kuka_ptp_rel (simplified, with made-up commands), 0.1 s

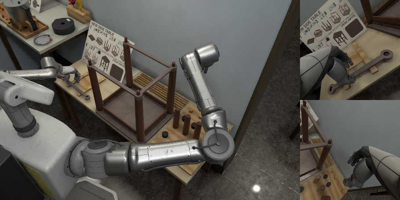R joints 65 81 -40 106 82 -76 30, 665 -399 420, 0 0 -100, 98 20 0, 52, tips 13 16 134, 25 85 135, 7 85 135, -11 85 132. L joints 38 70 -58 101 54 -38 31, 658 393 60, 0 0 -100, -95 32 0, 35, tips 14 -25 134, 25 -76 136, 7 -77 136, -11 -77 131. Torso joints 516. Base. Camera -223 -573 1218, 61 29 -74, 43 -90 0

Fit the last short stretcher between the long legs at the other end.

; hold
